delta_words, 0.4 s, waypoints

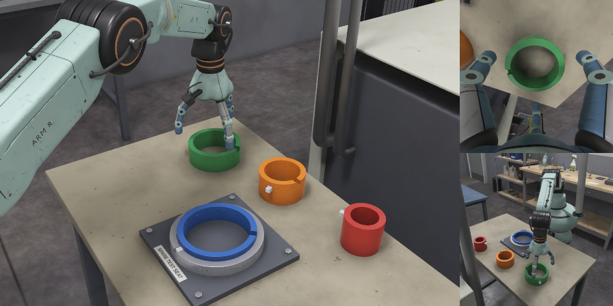R -42 607 1022, 0 100 1, -50 0 87, 138, tips 0 -77 147, 67 38 147, -66 38 147. Camera 1539, 0 55 83, 100 0 0

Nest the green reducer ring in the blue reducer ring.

R right 4 down 21 tipaway 1 tipleft 1 open 1t500500500i501500500m500500500
